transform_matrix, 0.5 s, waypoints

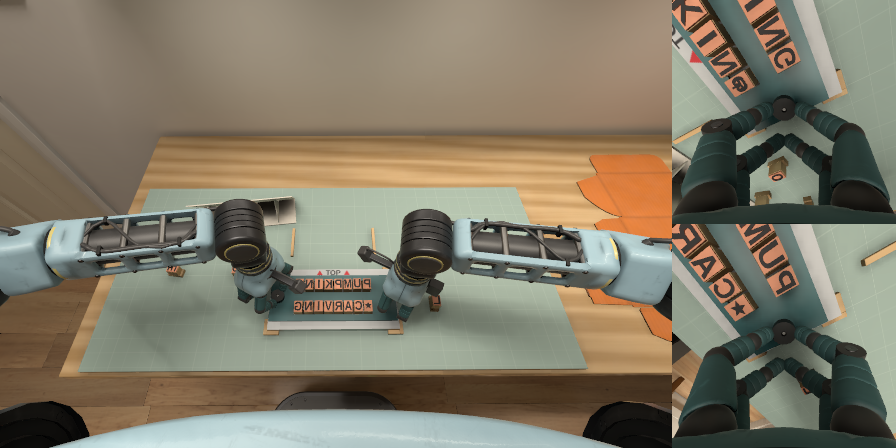R 328 -119 845, 0 0 -100, 88 -47 0, 19, tips 18 -17 131, 19 18 131, -19 6 127, -19 -6 127. L 344 130 845, 0 0 -100, -88 47 0, 19, tips 19 17 131, 19 -17 131, -19 -5 127, -19 7 127. Base. Head 0 57. Camera 123 0 1431, 54 0 -84, 0 -100 0
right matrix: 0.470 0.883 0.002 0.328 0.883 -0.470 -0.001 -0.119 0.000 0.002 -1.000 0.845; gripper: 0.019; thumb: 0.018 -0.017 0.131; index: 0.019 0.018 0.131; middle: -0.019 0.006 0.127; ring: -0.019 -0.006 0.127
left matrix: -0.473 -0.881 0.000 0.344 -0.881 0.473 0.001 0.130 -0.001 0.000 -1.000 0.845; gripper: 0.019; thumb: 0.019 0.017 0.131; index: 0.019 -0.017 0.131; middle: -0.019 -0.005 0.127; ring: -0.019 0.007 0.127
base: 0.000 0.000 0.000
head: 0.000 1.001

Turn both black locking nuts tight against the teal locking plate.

right matrix: 0.996 0.084 -0.002 0.318 0.084 -0.996 -0.001 -0.105 -0.002 0.001 -1.000 0.845; gripper: 0.004; thumb: 0.019 -0.007 0.127; index: 0.019 -0.001 0.124; middle: -0.019 0.002 0.125; ring: -0.019 -0.002 0.125
left matrix: -0.997 -0.080 0.000 0.354 -0.080 0.997 0.001 0.116 0.000 0.001 -1.000 0.845; gripper: 0.004; thumb: 0.019 0.007 0.126; index: 0.019 -0.001 0.124; middle: -0.019 0.000 0.125; ring: -0.019 0.002 0.125
